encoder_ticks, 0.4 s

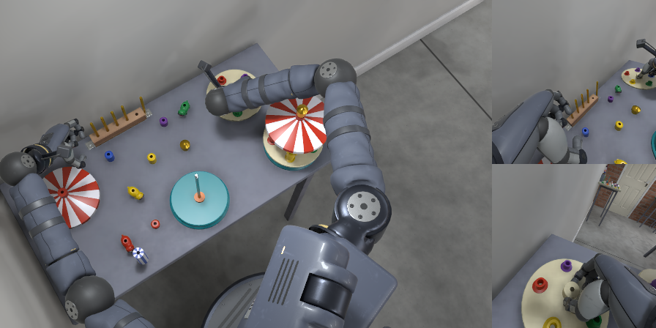R joints 82 50 -115 86 52 -84 165, 557 -442 825, 32 -11 -94, -31 -95 0, 13, tips 15 27 124, 15 66 125, 6 44 70, -9 40 62, -21 39 56. L joints 70 3 -38 39 73 -74 -15, 685 -13 988, -31 -33 -89, -73 68 0, 25, tips 16 -19 107, 17 -75 107, 6 -43 74, -10 -40 66, -21 -39 59. Torso joints 709. Base. Camera 104 154 2216, 19 -30 -94, -77 -63 4
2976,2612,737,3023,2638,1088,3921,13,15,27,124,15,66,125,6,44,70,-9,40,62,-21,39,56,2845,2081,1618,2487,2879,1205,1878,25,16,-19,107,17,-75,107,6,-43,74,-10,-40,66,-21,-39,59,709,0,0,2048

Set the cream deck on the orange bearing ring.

2988,2621,742,3038,2640,1074,3915,0,18,53,114,19,41,115,6,44,65,-10,41,57,-21,40,52,2844,2082,1618,2491,2879,1204,1879,25,16,-20,107,17,-74,107,6,-44,74,-10,-40,66,-21,-39,59,709,0,0,2048
